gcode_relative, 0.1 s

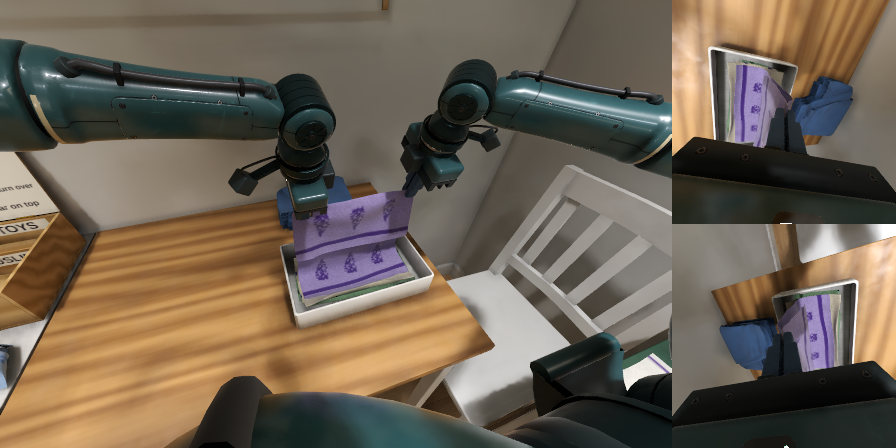R 472 -301 1004, 34 0 -94, -94 0 -34, 2. L 471 -82 1002, 35 0 -94, 94 0 35, 2. Base. Head -18 42. Camera 109 -26 1297, 71 -23 -67, -31 -95 0

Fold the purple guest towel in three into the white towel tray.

T1 G91 G1 X8.8 Y-0.3 Z-8.0 A0.1 B0.6 C0.0 S0.5
T2 G91 G1 X8.4 Y0.1 Z-8.1 A0.0 B0.6 C0.5 S1.4
